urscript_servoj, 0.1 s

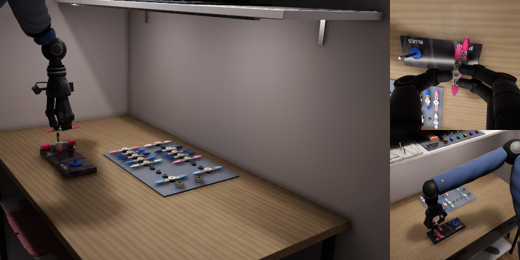R joints -23 135 20 114 -68 30 82, 630 -495 101, -5 -9 -99, 58 81 -10, 9, tips 0 -16 158, 15 16 160, -15 16 160. Torso joints 415. Base. Camera -592 -1293 534, 92 26 -29, 28 -96 3
servoj([-0.4061, 2.3528, 0.3487, 1.9962, -1.1942, 0.5274, 1.4330])
rq_move(239)
set_thumb([0.000, -0.016, 0.158])
set_index([0.015, 0.016, 0.160])
set_middle([-0.015, 0.016, 0.160])
set_torso([0.415])
set_base([0.000, 0.000, 0.0000])

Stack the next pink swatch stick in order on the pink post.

servoj([-0.4246, 2.3551, 0.3693, 2.0132, -1.1778, 0.5290, 1.4701])
rq_move(255)
set_thumb([0.000, -0.010, 0.155])
set_index([0.015, 0.011, 0.158])
set_middle([-0.015, 0.011, 0.158])
set_base([0.000, 0.000, -0.0002])
